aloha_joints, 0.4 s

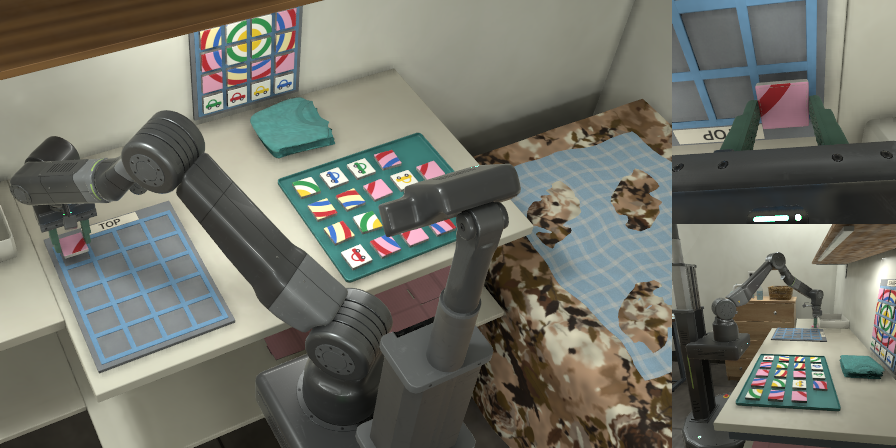R joints -37 59 59 0 63 37, 609 332 48, -1 0 -100, 1 100 0, 50. Torso joints 419. Base. Camera -678 526 1473, 57 -37 -74, -47 -88 7
[-0.644, 1.026, 1.028, 0.002, 1.093, 0.648, 0.45, 0.419, 0.000, 0.000, 0.000]

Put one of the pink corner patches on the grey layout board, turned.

[-0.645, 1.036, 1.029, 0.005, 1.078, 0.650, 0.42, 0.419, 0.000, 0.000, 0.000]
